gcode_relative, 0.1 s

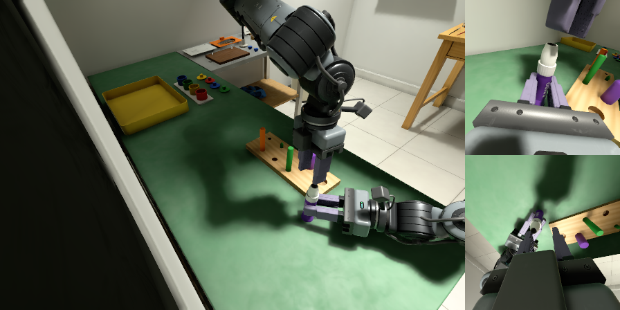R 350 -4 150, 3 7 -100, -20 -98 -8, 40. L 359 16 54, 57 -81 -14, -82 -58 0, 25. Base. Camera 674 212 535, -38 -64 -67, -82 56 -8

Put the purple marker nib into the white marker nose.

T1 G91 G1 X-6.0 Y-14.2 Z3.7 A3.0 B-0.5 C-2.9 S39.9
T2 G91 G1 X0.0 Y0.0 Z0.0 A0.0 B0.0 C0.0 S0.0
